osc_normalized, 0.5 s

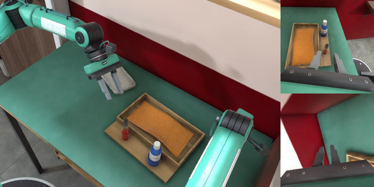R 835 -398 158, 61 13 -78, -76 -19 -62, 18. L 561 -69 206, 0 -69 -72, -100 0 0, 36. Base. Camera 258 -565 883, 42 50 -76, 80 -60 5

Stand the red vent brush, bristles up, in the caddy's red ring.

done
